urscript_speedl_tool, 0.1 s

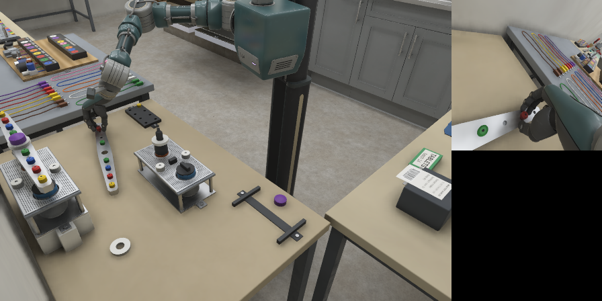R -440 625 963, 3 100 -8, -94 5 34, 18, tips 15 31 124, 24 64 125, 7 63 125, -10 42 62, -21 39 57. Base. Camera 1458, -1 60 80, 100 1 0

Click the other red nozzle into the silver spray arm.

speedl(in_tool([0.002, -0.001, -0.031, 0.00, 0.00, 0.00]), a=5)
rq_move(205)
set_thumb([0.000, 0.000, 0.000])
set_index([0.000, 0.000, 0.000])
set_middle([0.000, 0.000, 0.000])
set_ring([0.000, 0.000, 0.000])
set_little([0.000, 0.000, 0.000])
set_base([0.000, 0.000, 0.00])
